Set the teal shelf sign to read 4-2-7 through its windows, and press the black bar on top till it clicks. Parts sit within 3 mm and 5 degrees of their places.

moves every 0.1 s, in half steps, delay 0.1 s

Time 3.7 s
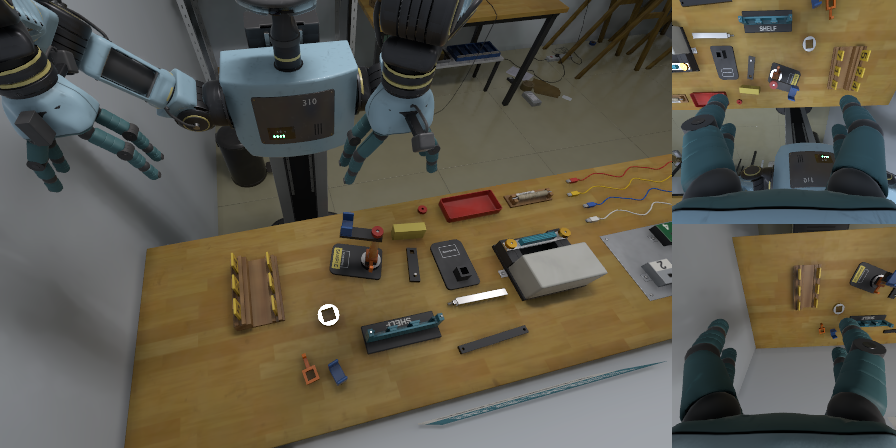C557 R416582333500600500599500511112t519434631i519566631m481566631r481434631e386564395 L521587334500600500401500488112t519566631i519434631m481434631r481566631e551559396

B502518422
B502518423
B502518426
B502517430
B502515436
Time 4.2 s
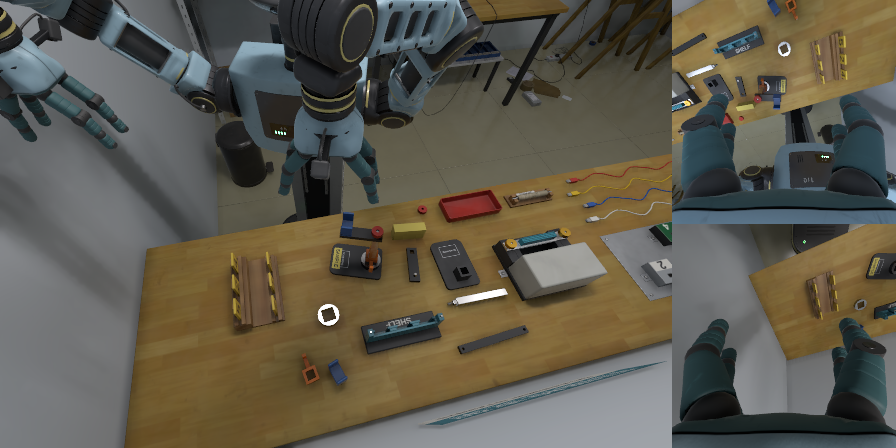C557 R399582352500600500599500485112t519434631i519566631m481566631r481434631e386564418 L500587326500600500401500515112t519566631i519434631m481434631r481566631e547559380

B502513443
B501511452
B501509461
B500507470
B500505480
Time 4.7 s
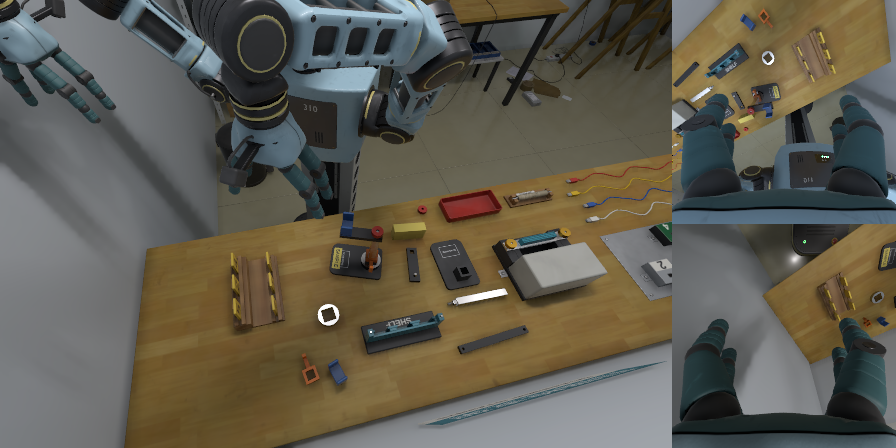C557 R389582371500600500593500464112t519434631i519566631m481566631r481434631e391564439 L482587323500600500407500536112t519566631i519434631m481434631r481566631e539559365

B500502491
hold
hold
hold
hold
